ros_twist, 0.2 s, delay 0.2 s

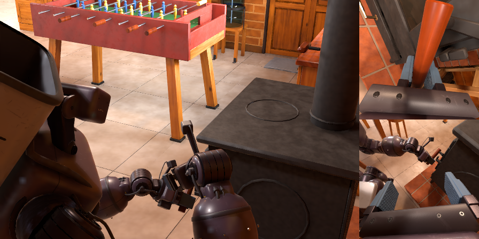R 530 -5 646, 0 83 -56, 96 16 24, 94. L 631 258 350, 84 -21 -49, 12 -83 55, 23. Camera 216 -876 1236, 29 85 -44, 95 -32 1

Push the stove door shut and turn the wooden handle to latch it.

right_twist: {linear: {x: 0.000, y: 0.000, z: 0.000}, angular: {x: 0.00, y: 0.00, z: 0.00}}
right_gripper: {position: 0.094}
left_twist: {linear: {x: 0.036, y: 0.040, z: -0.024}, angular: {x: 0.51, y: -0.50, z: 0.00}}
left_gripper: {position: 0.000}
